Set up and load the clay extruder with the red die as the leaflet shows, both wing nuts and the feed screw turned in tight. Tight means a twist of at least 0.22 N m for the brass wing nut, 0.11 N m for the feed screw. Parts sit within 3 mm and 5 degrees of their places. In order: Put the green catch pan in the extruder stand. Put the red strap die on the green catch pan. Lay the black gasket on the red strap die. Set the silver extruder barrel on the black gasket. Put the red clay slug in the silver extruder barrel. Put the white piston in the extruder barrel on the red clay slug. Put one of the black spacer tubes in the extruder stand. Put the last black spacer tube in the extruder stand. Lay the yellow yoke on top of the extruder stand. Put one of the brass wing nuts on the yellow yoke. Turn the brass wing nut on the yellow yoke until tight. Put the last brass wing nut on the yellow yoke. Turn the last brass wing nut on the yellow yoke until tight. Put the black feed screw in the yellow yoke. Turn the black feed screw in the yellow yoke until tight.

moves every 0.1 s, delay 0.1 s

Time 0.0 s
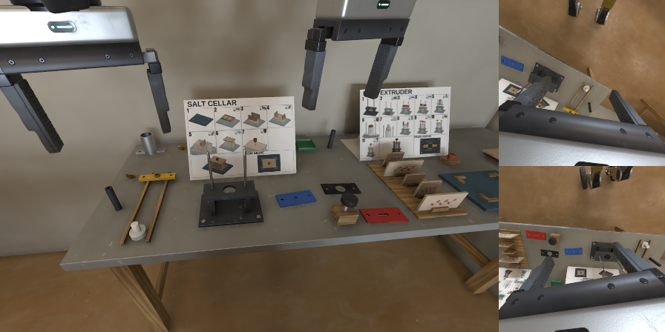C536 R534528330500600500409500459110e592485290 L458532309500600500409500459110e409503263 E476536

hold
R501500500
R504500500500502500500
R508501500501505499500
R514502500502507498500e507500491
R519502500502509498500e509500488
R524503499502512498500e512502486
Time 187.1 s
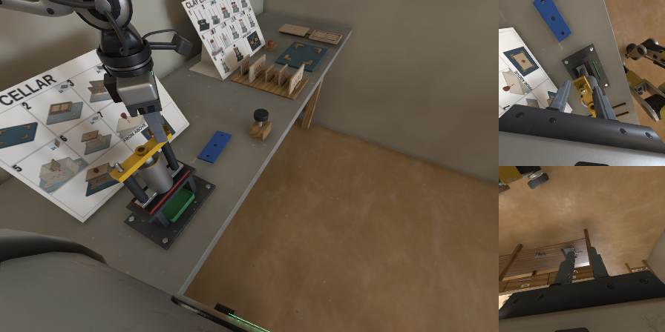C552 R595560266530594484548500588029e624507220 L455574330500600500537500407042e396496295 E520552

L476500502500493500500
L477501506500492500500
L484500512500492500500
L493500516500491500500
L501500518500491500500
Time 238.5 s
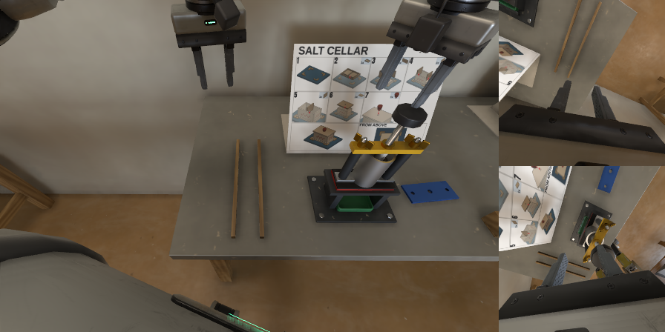C552 R566555332500600500559500419056e591490267 L483560349500600500402500479040e419518320 E520552

R486502476
R474502486
R473502503
R480503519
R497503526
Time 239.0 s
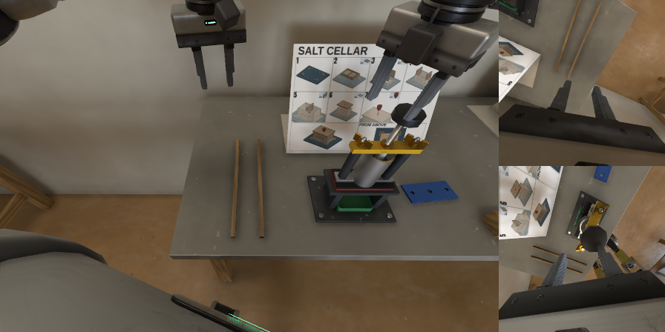C552 R557555326500600500559499419057e592487263 L483560349500600500402499479040e419518320 E520552

R514502526
R526502514
R529502498
R519502482
R503502473
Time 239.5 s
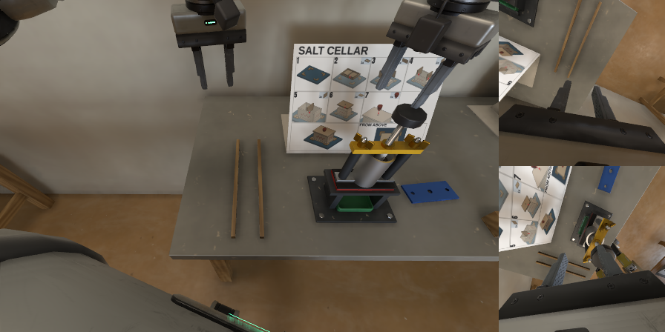C552 R566555332500600500559500419056e592491267 L483560349500600500402500479040e419518320 E520552

R485502477
R474502486
R473503503
R480503518
R497503527
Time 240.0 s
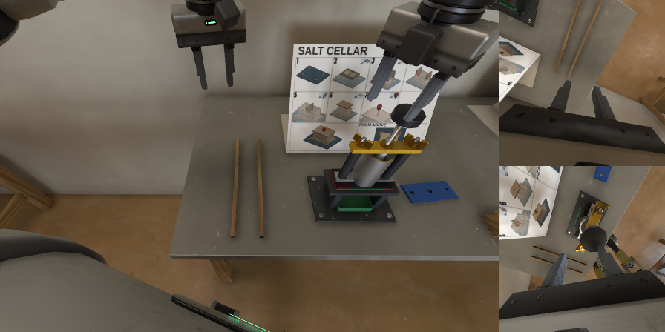C552 R557555326501600499559499419057e593487263 L483560349500600500402499479040e419518321 E520552

R513502526
R525502513
R528501498
R519502483
R503502474
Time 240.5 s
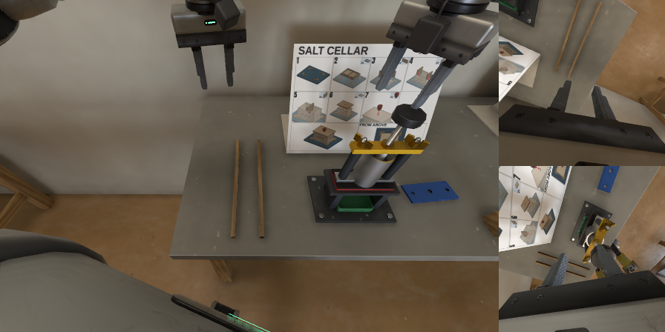C552 R566555332500600500559500419056e592491267 L483560349500600500402499479040e419518320 E520552

R485502476
R473502486
R474502504
R481502518
R497502525
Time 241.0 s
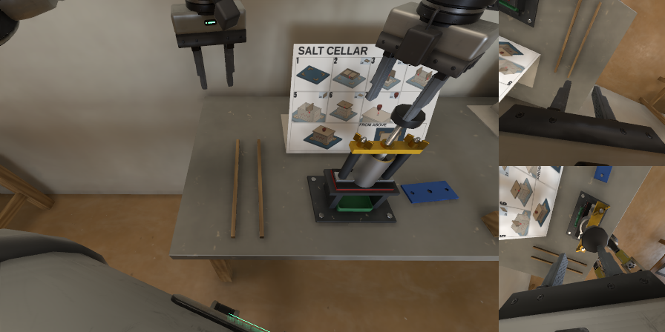C552 R557556326501600500559499419057e593488264 L483560349500600500402499479040e419518320 E520552

R513502526
R525502514
R528502498
R518502482
R504502474
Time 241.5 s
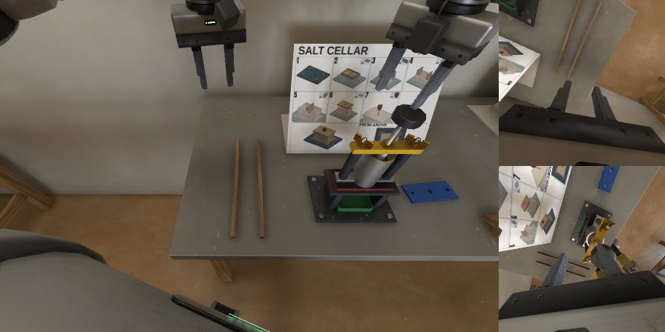C552 R566556332500600500559500419056e592492267 L483560349500600500402500479040e419518320 E520552

R485502477
R473502486
R473502503
R481503519
R498502526
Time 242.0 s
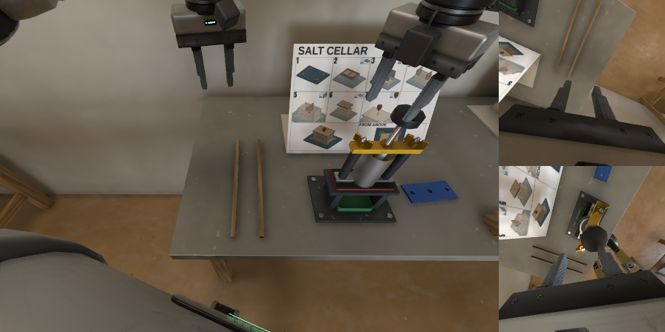C552 R557556326500600500559499419057e593489264 L483560349500600500402499479040e419518320 E520552

R513502525
R525502513
R528502500
R519502497
R508502499
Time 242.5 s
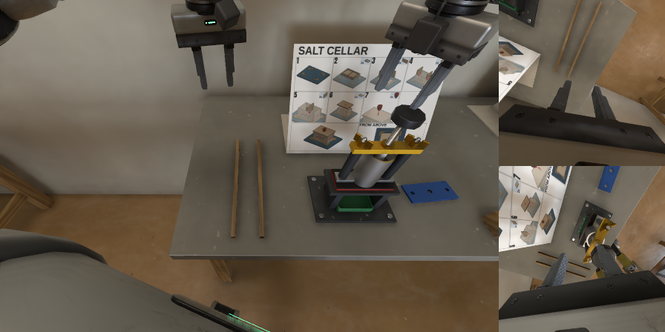C552 R566556333500600499559500419056e593492267 L483560349500600500402500479040e419518320 E520552

hold
hold
R501502498
R500502487
R497502475
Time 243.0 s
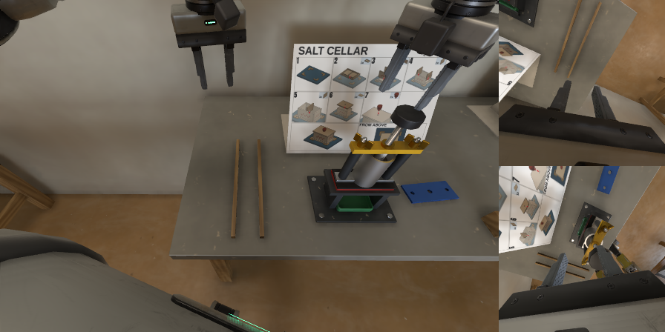C552 R566556332500600500559500419056e594492266 L483560349500600499402500479040e419518320 E520552

R485503476
R474503486
R473503503
R480502517
R496502525
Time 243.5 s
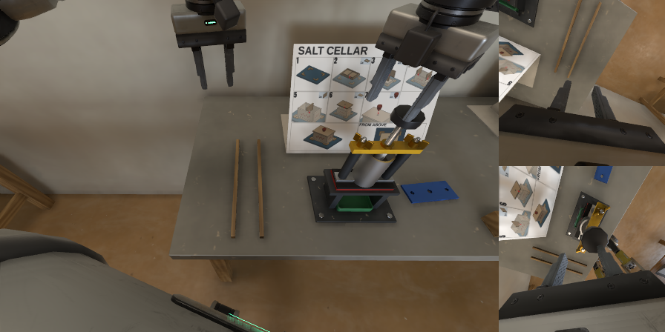C552 R557556326501600500559499419057e594489264 L483560349500600500402499479040e419518320 E520552

R512501525
R525501513
R528501498
R518501483
R503502474
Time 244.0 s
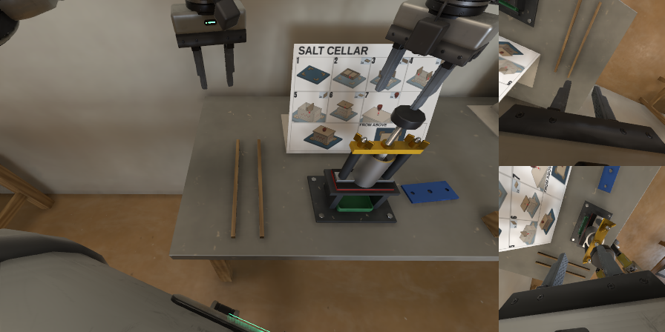C552 R566556332500600500559500419056e593493267 L483560349500600500402500479040e419518320 E520552

R485502477
R474502486
R473503503
R480503519
R497503526
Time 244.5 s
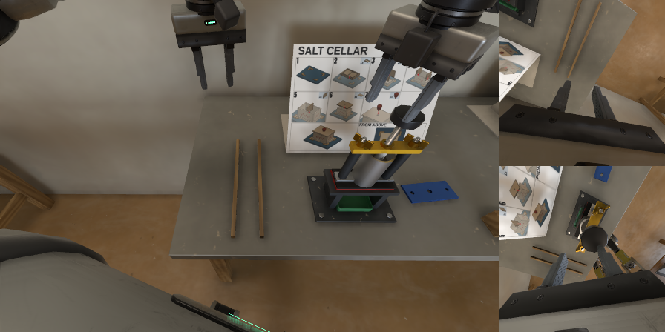C552 R557556326501600500559499419057e594490264 L483560349500600500402499479040e419518320 E520552

R513502525
R525502513
R528502498
R519502483
R504502474
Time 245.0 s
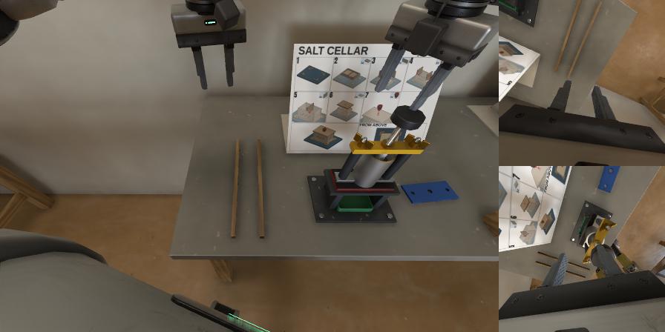C552 R566556332500600500559500419056e593493267 L483560349500600500402500479040e419518320 E520552

R486503476
R474504486
R472503503
R479504518
R496503526
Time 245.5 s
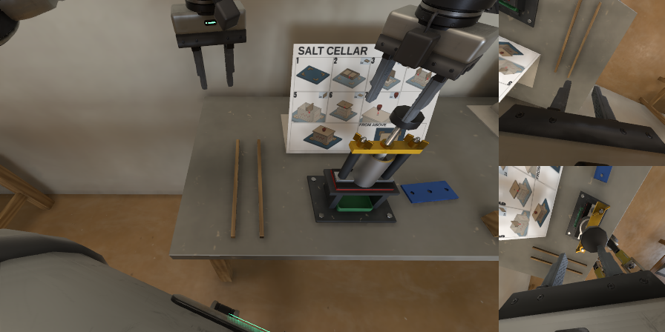C552 R557556326501600499559499419057e595491264 L483560349500600500402499479040e419518320 E520552

R512502525
R525501513
R529501498
R519502483
R503502474
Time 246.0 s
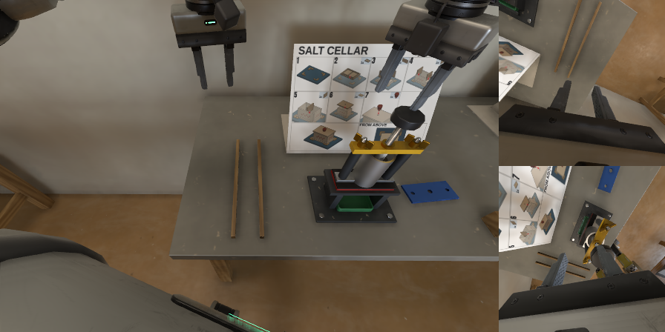C552 R566556332500600500559500419056e594494267 L483560349500600500402499479040e419518320 E520552

R485502476
R473502486
R473501503
R480502519
R497501526
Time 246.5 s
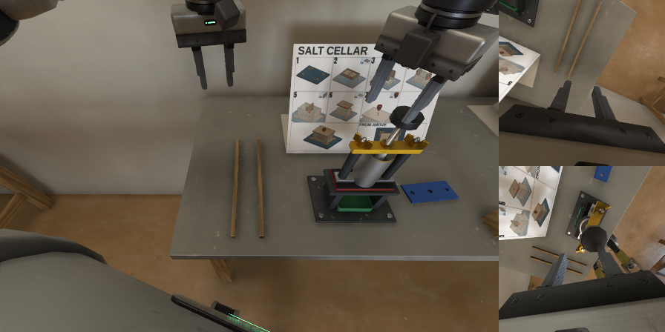C552 R557557326501600500559499419057e595491264 L483560349500600500402499479040e419518320 E520552

R513502525
R525502513
R528502500
R519502496
R508502498
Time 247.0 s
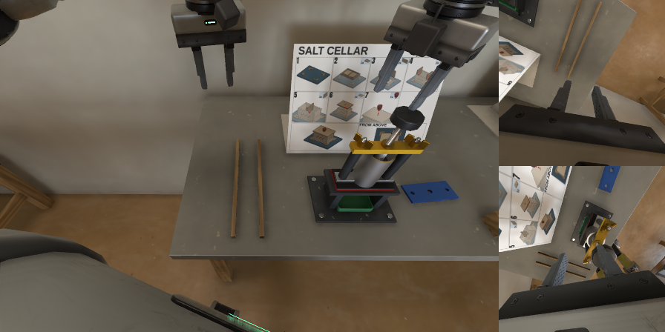C552 R566557333500600499559500419056e594495268 L483560349500600500402500479040e419518320 E520552

hold
hold
R501497498
R501494495501500500503
R499494488
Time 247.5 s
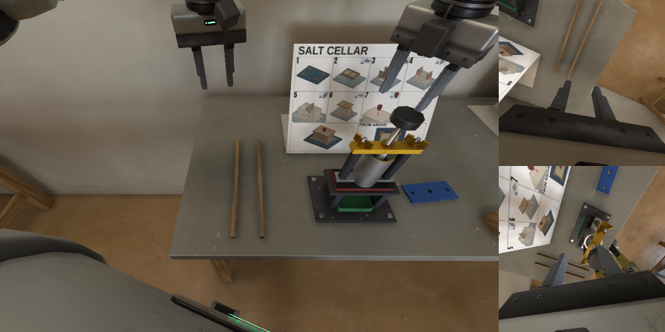C552 R567556332500600499559500419056e595495266 L483560349500600499402499479040e419518320 E520552

R498497481500500500503
R499499479500500500500
R499500482
R499500489
R500501497
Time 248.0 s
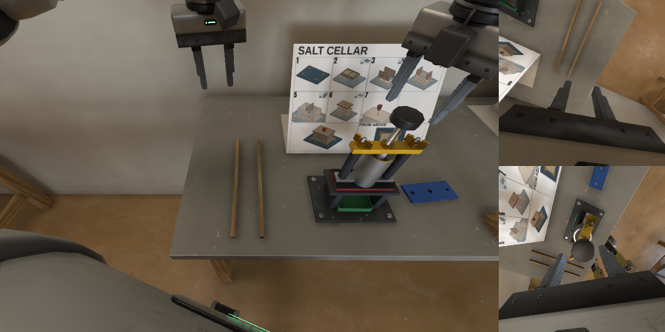C552 R566555322500600500559500419062e600492260 L483560349500600499402499479040e419518320 E520552

R500507500
R500514500
R500517500
R500516500
R500510500
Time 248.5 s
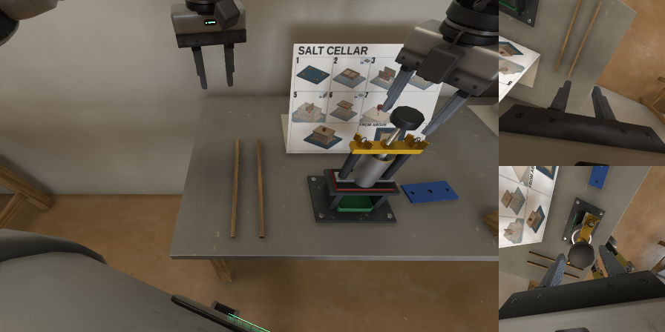C552 R566561322500600500559500419062e601494260 L483560349500600500402499479040e419518320 E520552

hold
hold
R500500500500500500493
hold
R500500500500500500493
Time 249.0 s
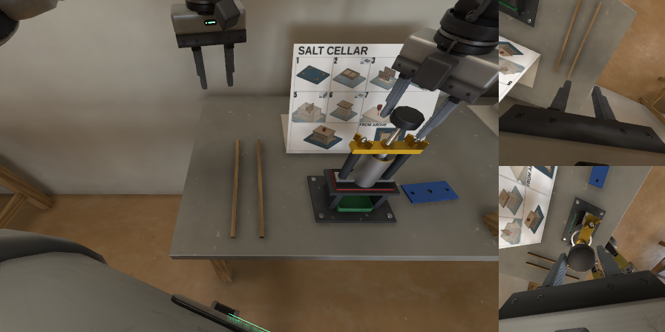C552 R566562322500600500559500419055e602495261 L483560349500600500402499479040e419518320 E520552

hold
R500500500500500500493
hold
hold
hold
R500500500500510500493
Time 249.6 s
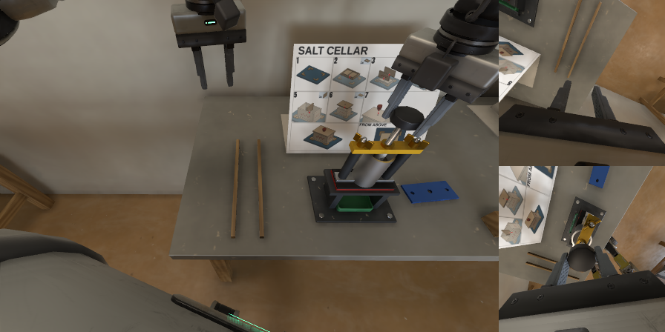C552 R566562322500600500559500419047e602495261 L483560349500600499402499479040e419518320 E520552

R500500500500519500504
R500500500500522500500e496493499
R500500500500521500500
R500500500500513500500
hold
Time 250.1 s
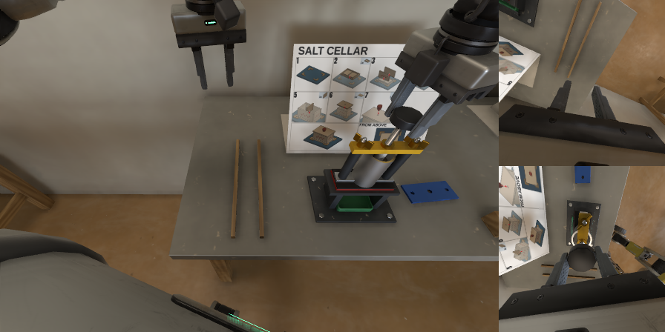C552 R566562322500600500529500404047e600492260 L483560349500600500402499479040e419518320 E520552

R500500500500501500500
hold
hold
hold
R500500500500509500500
R500500500500519500500
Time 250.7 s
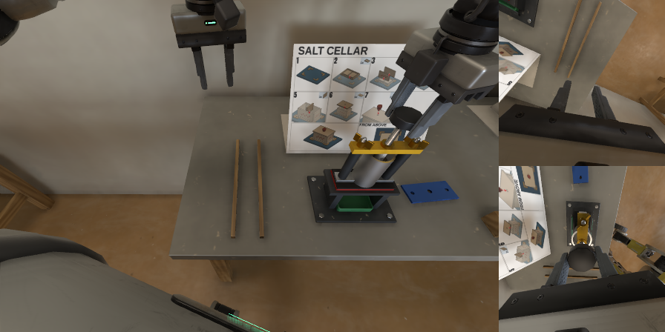C552 R566562322500600500526500403047e600492260 L483560349500600499402499479040e419518320 E520552

R500500499500522500500
R500500499500522500500
R500500500500522500500
R500500500500521500500
R500500499500513500500
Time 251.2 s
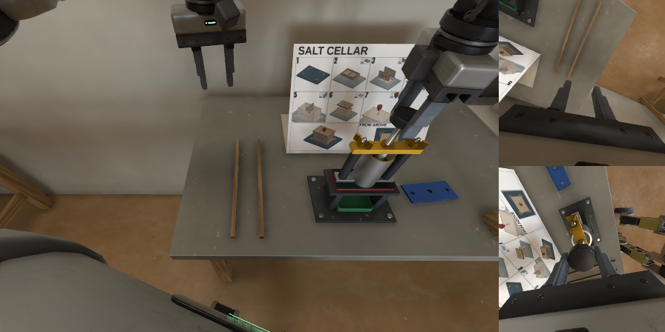C552 R566563322500600500484500401047e599490260 L483560349500600499402499479040e419518320 E520552

hold
hold
R500500499500510500500
R500500499500519500500
R500500499500522500500
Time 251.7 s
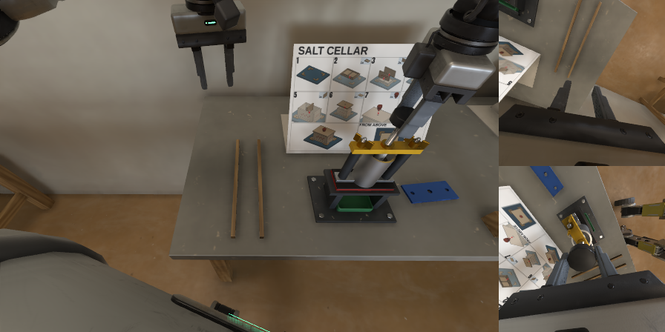C552 R566563322500600500466500406047e598489260 L483560349500600499402499479040e419518320 E520552

R500500499500521500500
R500500499500513500500
hold
hold
R500500499500500500514
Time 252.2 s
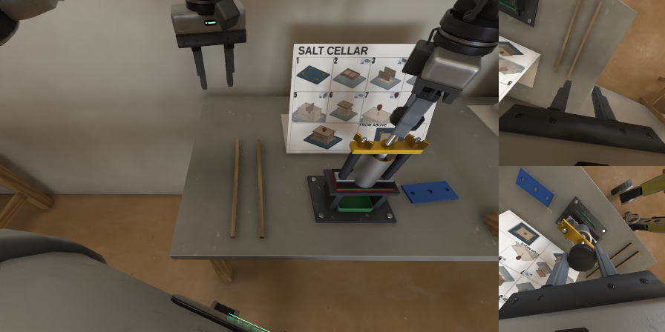C552 R566563322500600500445500417047e597488260 L483560349500600499402499479040e419518320 E520552

R500500499500500500510
hold
hold
R500500500500496500500
R500500500500477500500
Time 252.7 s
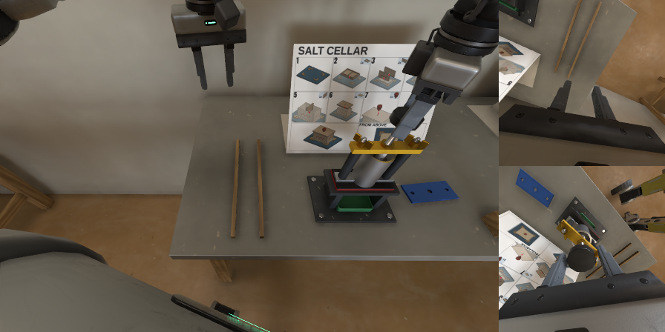C552 R566563322500600500445500416057e597488260 L483560349500600499402499479040e419518320 E520552

R500500500500457500500e505507501
R501500501500449499500
R500500500500447499500
R500500500500447500500
R500500500500447500500
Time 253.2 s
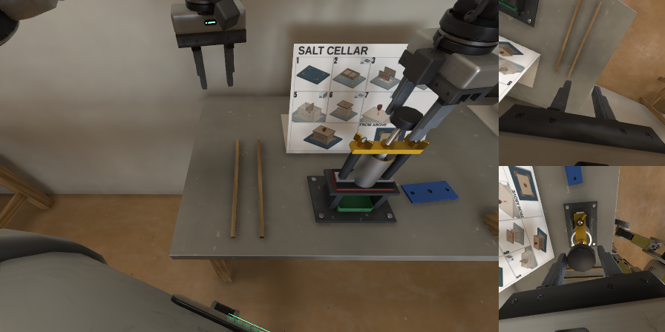C552 R566562322500600500526500403057e600492260 L483560349500600499402499479040e419518320 E520552

R500500500500447500500
R500500500500447500500e504508501
R500500500500447500500
R500500500500447500500
R500500500500447500500
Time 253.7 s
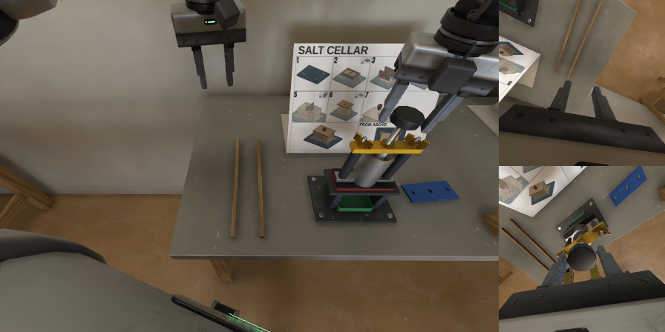C552 R566562322500600500596500471057e603497261 L483560349500600500402499479040e419518320 E520552

R500500500500447500500
R500500500500447500500e502506502
R500500500500447500500
R500500500500447500500
R500500500500447500500
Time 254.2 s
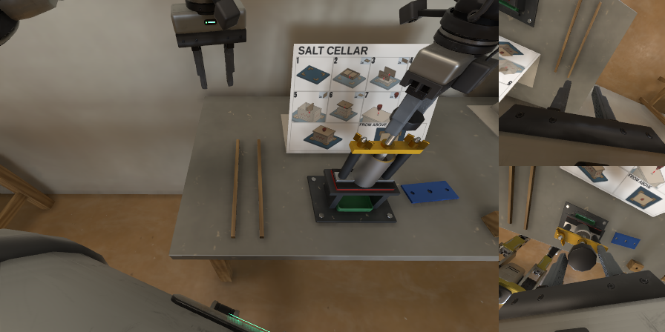C552 R566562322500600500575500566057e605502262 L483560349500600500402500479040e419518320 E520552

R500500500500447500500e502506501
R500501500500447500500
R500500500500447500500
R500500500500447500500
R500500500500447500500e500502501
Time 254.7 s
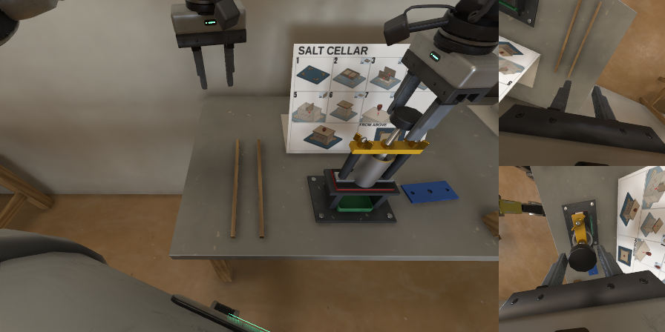C552 R566562322500600500483500598057e606506262 L483560349500600500402499479040e419518320 E520552

R500500500500447500500
R500500500500447500500
R500501500500451500500
R500500500500469500500
hold
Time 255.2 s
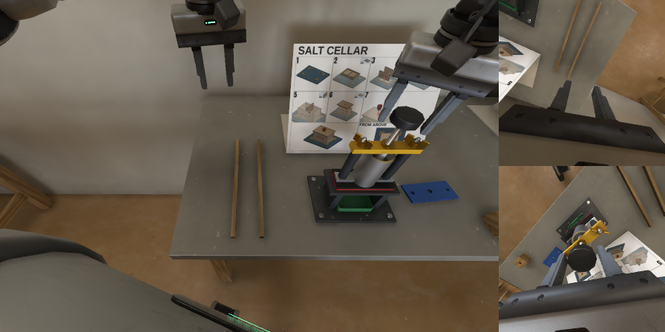C552 R566563322500600500410500543057e607509263 L483560349500600499402499479040e419518320 E520552

hold
R500500500500500500493
hold
R500500500500500500493
hold
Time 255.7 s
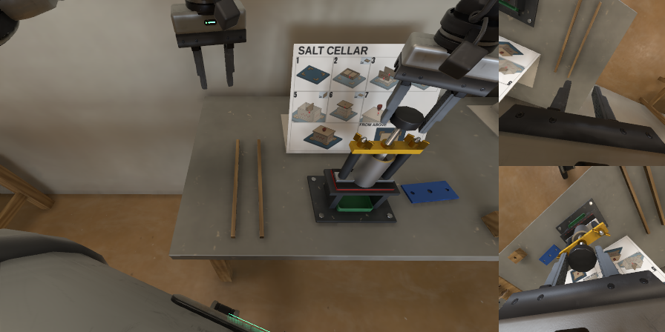C552 R566562322500600500408500539047e607509263 L483560349500600500402499479040e419518320 E520552

R500500500500500500493
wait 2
R500500500500510500500
R500500500500520500500
R500500500500523500500
R500500500500521500500
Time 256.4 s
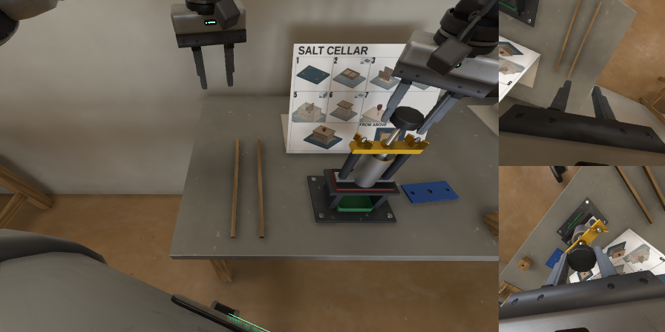C552 R566562322500600500418500557046e607509263 L483560349500600500402499479040e419518320 E520552

R500500500500513500500
hold
hold
R501500500500509500500
R501500500500519500500e499494499
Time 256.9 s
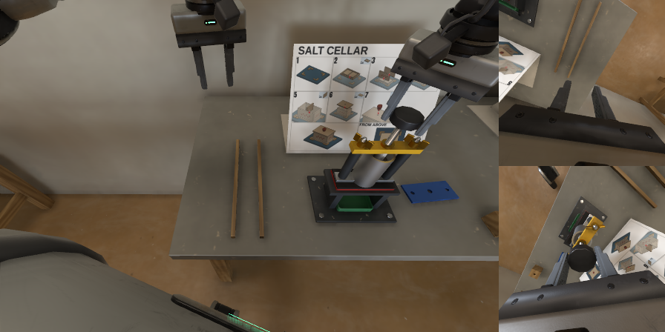C552 R566562322500600500429500570046e607509263 L483560349500600500402499479040e419518320 E520552

R500500500500522500500
R500500500500521500500
R501500500500516500500
R501500500500510500500
R501500500500507500500
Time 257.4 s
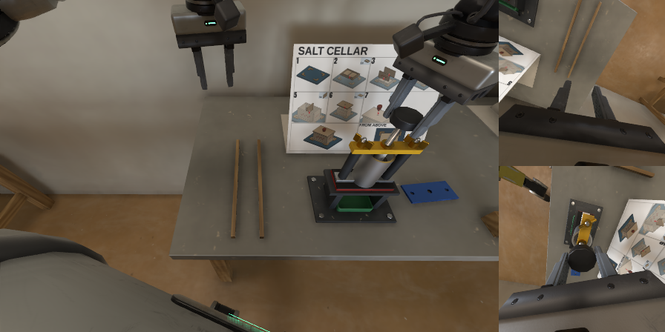C552 R566563322500600500458500591046e607507262 L483560349500600499402499479040e419518320 E520552

R501500500500507500500
R501500500500508500500
R501500500500509500500
R501500500500513500500
R501500500500519500500
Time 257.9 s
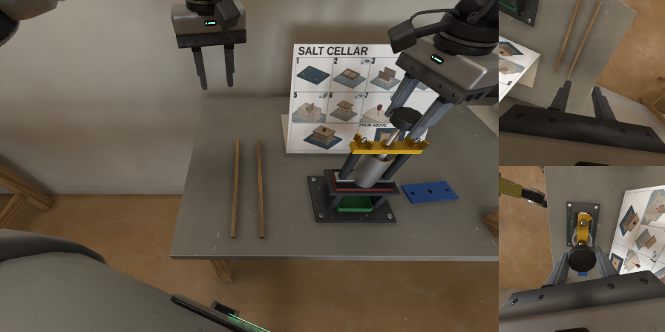C552 R566563322500600500473500596046e607507262 L483560349500600499402499479040e419518320 E520552

R501500500500522500500
R501500500500522500500
R501500499500522500500
R501500499500522500500
R501500499500522500500e498494499
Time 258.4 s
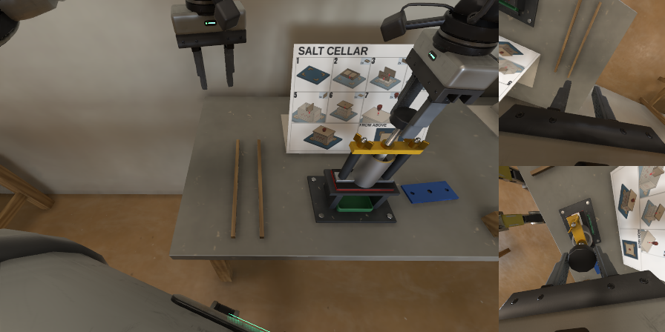C552 R566563322500600500514500599046e606506262 L483560349500600499402499479040e419518320 E520552

R501500499500522500500
R501500499500522500500
R501500499500522500500
R501500499499522500500
R501500499499522500500
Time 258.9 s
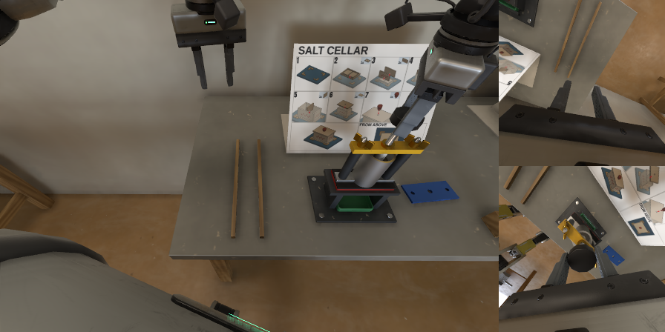C552 R566562322500600501553500585046e606504262 L483560349500600499402500479040e419518320 E520552

R501500499499522500500
R501500499499522500500
R500500499499522500500
R500500499499522500500
R500500499500522500500e498494499
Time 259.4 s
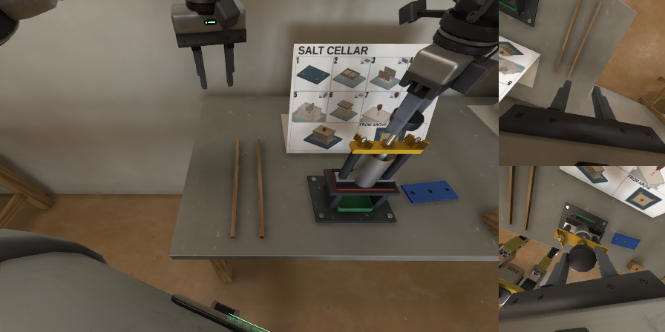C552 R566563322500600500584500555046e605502262 L483560349500600499402499479040e419518320 E520552

R500500499500522500500
R500500499499522500500
R500499499499522500500
R500499499500522500500
R500500499500522500500
